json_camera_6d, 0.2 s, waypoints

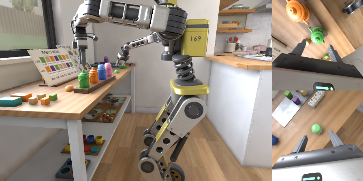R -155 -249 1600, -40 68 62, 72 -19 67, 72. L -301 -158 942, -1 97 26, 43 23 -87, 74. Base. Camera 1061, 0 -97 -26
{"right": {"position": [-0.155, -0.249, 1.600], "rotation": [-0.571, -0.710, 0.413, 0.718, -0.186, 0.671], "gripper": 0.072}, "left": {"position": [-0.301, -0.158, 0.942], "rotation": [0.903, -0.105, 0.416, 0.429, 0.234, -0.872], "gripper": 0.074}, "base": [0.000, 0.000, 0.000]}

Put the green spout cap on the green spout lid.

{"right": {"position": [-0.163, -0.235, 1.609], "rotation": [-0.572, -0.709, 0.412, 0.717, -0.187, 0.672], "gripper": 0.072}, "left": {"position": [-0.301, -0.158, 0.942], "rotation": [0.903, -0.105, 0.416, 0.429, 0.234, -0.872], "gripper": 0.074}, "base": [0.000, 0.000, 0.000]}
